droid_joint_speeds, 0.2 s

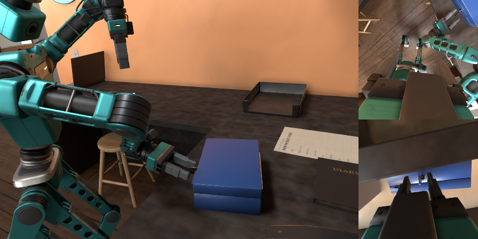R joints 78 25 -129 106 -164 111 144, 475 -237 35, 73 -62 -29, 65 76 2, 43. L joints 126 6 -90 89 -55 94 -96, 343 -52 355, 0 0 -100, 0 -100 0, 94. Torso joints 149. Camera 303 -873 484, 22 89 -39, 96 -27 -8

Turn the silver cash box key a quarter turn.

[0.20, -0.12, 0.02, 0.38, 0.39, 0.21, 0.10, 0.31, 0.00, 0.00, 0.00, -0.01, 0.00, 0.01, -0.01, 0.00, -0.004]
